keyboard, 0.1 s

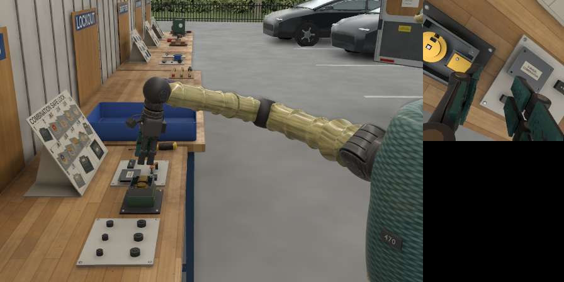R -213 530 1353, -22 97 9, -31 -16 94, 42. Base. Camera 660, 1 33 94, 100 -2 0

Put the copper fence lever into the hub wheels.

> a1 w15 i3 q5 j2
